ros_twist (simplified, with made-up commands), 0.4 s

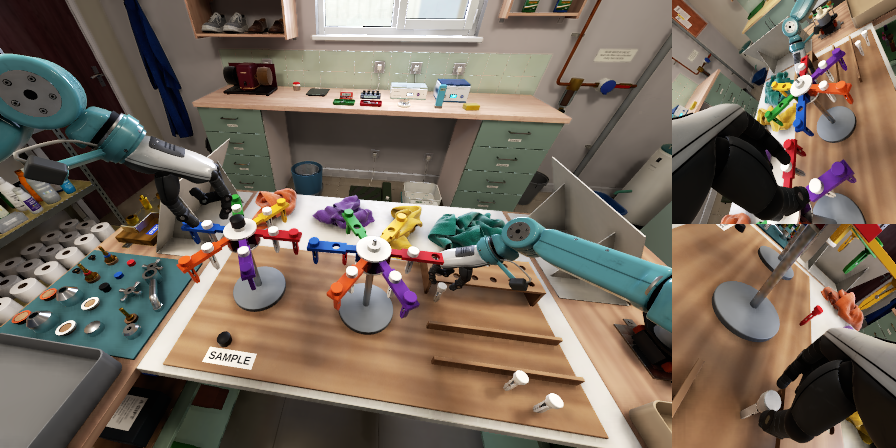R 555 -213 93, 0 0 -100, 29 96 0, 17, tips 15 24 124, 15 70 125, 6 43 74. L 421 267 370, 1 0 -100, -54 84 0, 18, tips 15 -24 124, 15 -70 125, 6 -43 74. Base. Head 8 41. Camera 133 12 631, 75 10 -65, 14 -99 0

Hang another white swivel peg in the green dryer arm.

right_twist: {linear: {x: 0.000, y: 0.000, z: -0.023}, angular: {x: 0.00, y: 0.00, z: 0.00}}
right_gripper: {position: 0.018}
right_thumb: {thumb_x: 0.000, thumb_y: 0.000, thumb_z: 0.000}
right_index: {index_x: 0.000, index_y: 0.000, index_z: 0.000}
right_middle: {middle_x: 0.000, middle_y: 0.000, middle_z: 0.000}
left_twist: {linear: {x: 0.000, y: 0.000, z: 0.000}, angular: {x: 0.00, y: 0.00, z: 0.00}}
left_gripper: {position: 0.018}
left_thumb: {thumb_x: 0.000, thumb_y: 0.000, thumb_z: 0.000}
left_index: {index_x: 0.000, index_y: 0.000, index_z: 0.000}
left_middle: {middle_x: 0.000, middle_y: 0.000, middle_z: 0.000}
cmd_vel: {linear: {x: 0.000, y: 0.000}, angular: {z: 0.000}}
head: {pan: 0.00, tilt: 0.00}
